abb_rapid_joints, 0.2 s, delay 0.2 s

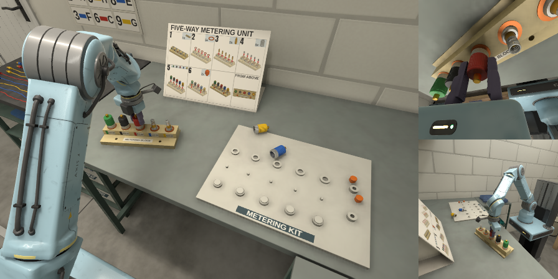R joints -5 39 24 91 -35 62 -153, 580 195 79, 1 0 -100, -14 -99 0, 29. Torso joints 446. Base. Camera 118 -313 599, 63 33 -70, 42 -91 -5
MoveAbsJ [-5.3,38.7,23.7,91.3,-35.3,62.2,-153.5], vmax, fine, tool0;
g_MoveTo 28.8;
Set_torso [446.0];
Set_base [0.0,0.0,0.0];

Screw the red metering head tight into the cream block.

MoveAbsJ [-10.0,37.4,17.2,92.2,-29.6,60.5,-126.7], vmax, fine, tool0;
g_MoveTo 20.3;
